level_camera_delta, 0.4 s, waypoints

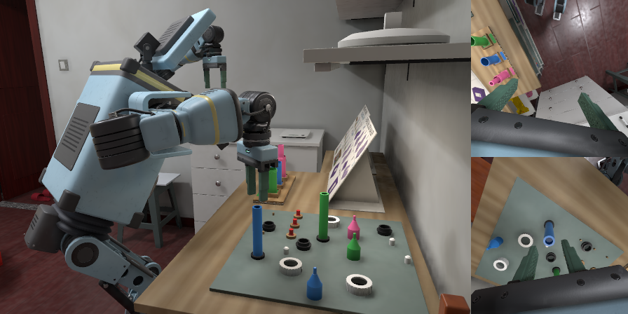R 44 296 827, 0 100 0, -48 0 88, 43. L -88 73 1559, 0 100 0, -60 0 80, 110. Base. Camera 476, -1 24 97, 100 3 0

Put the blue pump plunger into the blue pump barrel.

R500559499500500500501 L500500500 B500500500
